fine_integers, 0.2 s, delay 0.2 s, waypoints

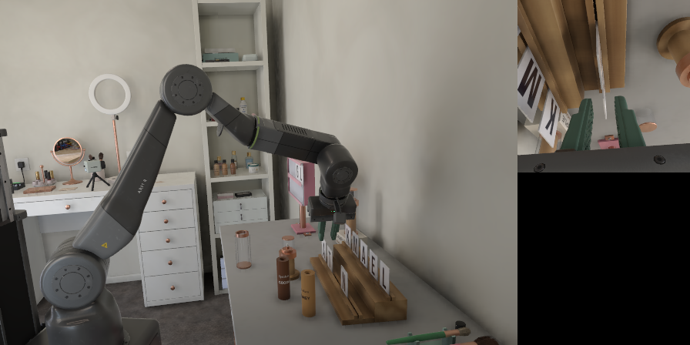R 579 291 104, -10 44 -89, -98 -22 0, 22. Base. Camera 552 -657 457, -15 97 -19, 99 14 -5
57919,29103,10391,-21882,17579,5222,2169,0,0,0

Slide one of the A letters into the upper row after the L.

57817,29461,9700,-21891,17584,5196,2168,43,96,0
